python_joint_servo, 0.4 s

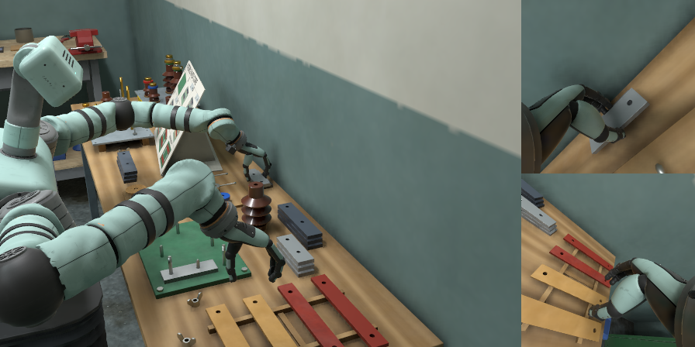R joints 125 121 -96 134 -126 83 -146, 450 -386 951, -1 0 -100, 97 -26 -1, 53, tips 13 7 105, 18 72 105, 3 72 105. L joints 88 63 -69 77 -132 63 -154, 718 274 822, 3 -1 -100, -100 0 -3, 37, tips 13 -13 105, 18 -62 106, 3 -62 106. Torso joints 122. Base. Camera 170 -1143 1493, 34 85 -40, 93 -37 -2
right.servo_j([2.182, 2.109, -1.676, 2.341, -2.199, 1.455, -2.550])
right.gripper.move(0.053)
right.move_thumb(0.013, 0.007, 0.105)
right.move_index(0.018, 0.072, 0.105)
right.move_middle(0.003, 0.072, 0.105)
left.servo_j([1.540, 1.100, -1.208, 1.351, -2.312, 1.106, -2.688])
left.gripper.move(0.037)
left.move_thumb(0.013, -0.013, 0.105)
left.move_index(0.018, -0.062, 0.106)
left.move_middle(0.003, -0.062, 0.106)
torso.move(0.122)
base.move(0.000, 0.000, 0.000)

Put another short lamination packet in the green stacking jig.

right.move_thumb(0.013, 0.006, 0.105)
right.move_index(0.018, 0.073, 0.105)
left.servo_j([1.541, 1.101, -1.209, 1.353, -2.312, 1.108, -2.687])
left.gripper.move(0.019)
left.move_thumb(0.015, -0.041, 0.097)
left.move_index(0.018, -0.044, 0.100)
left.move_middle(0.003, -0.052, 0.102)
